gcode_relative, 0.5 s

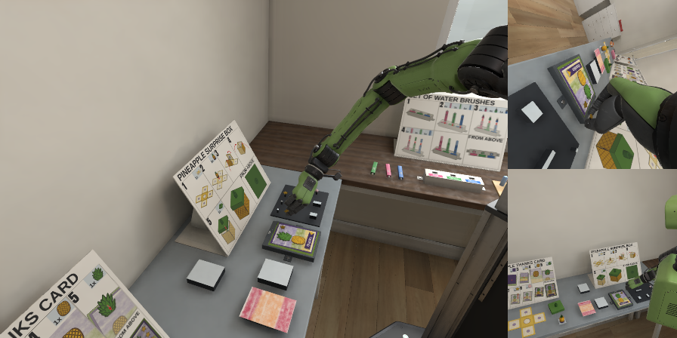R 287 -509 61, 45 -34 -82, 66 75 5, 2, tips 15 34 124, 16 58 125, 6 44 67, -10 41 60. Camera 745 150 728, -38 -76 -53, -89 45 -2

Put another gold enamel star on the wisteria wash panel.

G91 G1 X16.3 Y42.2 Z-13.6 A-2.4 B-1.8 C-5.4 S0.0
